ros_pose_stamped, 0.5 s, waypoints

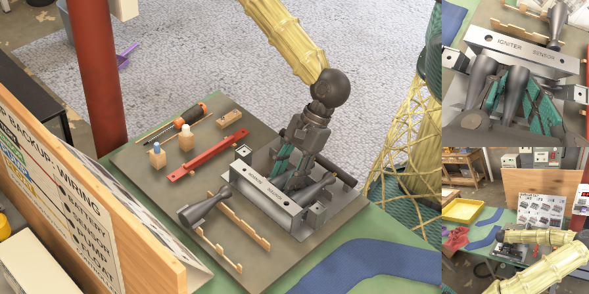R 625 -292 68, 47 -13 -87, -26 -97 0, 41. Camera 1481 71 1108, -59 -37 -72, -54 84 1
pose: {position: {x: 0.6249, y: -0.2918, z: 0.0680}, orientation: {x: 0.959, y: -0.128, z: 0.251, w: 0.033}}
gripper: {position: 0.0409}

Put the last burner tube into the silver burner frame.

pose: {position: {x: 0.6307, y: -0.2951, z: 0.1134}, orientation: {x: 0.959, y: -0.127, z: 0.251, w: 0.033}}
gripper: {position: 0.0559}
